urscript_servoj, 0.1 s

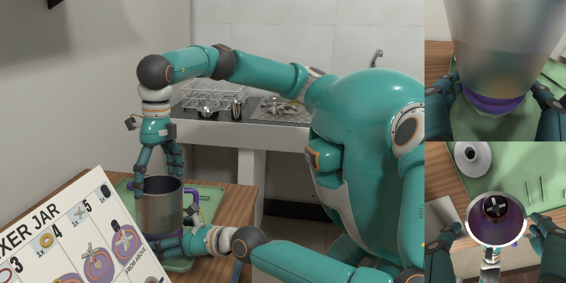R joints 131 23 -89 51 -68 90 7, 580 52 172, 1 0 -100, -68 -74 -1, 120, tips 0 -69 145, 12 68 147, -12 68 146. L joints 52 56 -42 110 -135 16 -72, 574 58 38, 61 -75 -26, -76 -64 7, 116, tips 0 67 145, 12 -66 146, -12 -66 147. Torso joints 409. Base. Camera 669 868 533, -24 -92 -32, -97 25 0
servoj([2.2839, 0.4061, -1.5552, 0.8925, -1.1939, 1.5745, 0.1273]) # right
rq_move(12) # right
set_thumb([0.000, -0.069, 0.145]) # right
set_index([0.012, 0.068, 0.147]) # right
set_middle([-0.012, 0.068, 0.146]) # right
servoj([0.9063, 0.9744, -0.7413, 1.9196, -2.3590, 0.2772, -1.2544]) # left
rq_move(19) # left
set_thumb([0.000, 0.067, 0.145]) # left
set_index([0.012, -0.066, 0.146]) # left
set_middle([-0.012, -0.066, 0.147]) # left
set_torso([0.409])
set_base([0.000, 0.000, 0.0000])

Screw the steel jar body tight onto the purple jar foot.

servoj([2.2634, 0.4077, -1.5098, 0.8989, -1.2317, 1.5895, -0.3326]) # right
set_middle([-0.012, 0.069, 0.146]) # right
set_thumb([0.000, 0.067, 0.146]) # left
